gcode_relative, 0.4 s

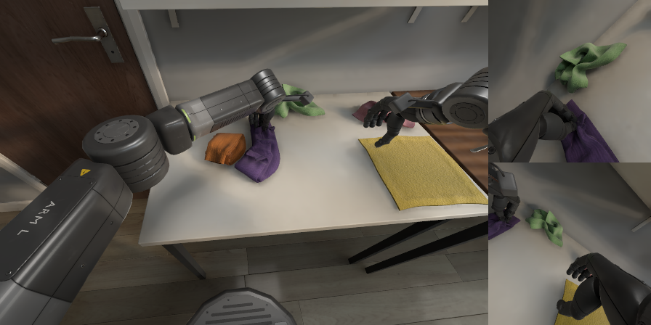R 511 -387 112, 8 0 -100, 99 -7 8, 52, tips 15 13 124, 21 80 125, 4 80 125, -13 81 122, -28 83 109. L 659 -128 20, -1 0 -100, -99 15 1, 0, tips 15 -43 125, 22 -54 127, 3 -50 125, -13 -47 121, -28 -49 109. Base. Head -5 42. Camera 163 -10 467, 61 -6 -79, -9 -100 1

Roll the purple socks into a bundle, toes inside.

T1 G91 G1 X0.0 Y0.0 Z0.0 A0.0 B0.0 C0.0 S52.0
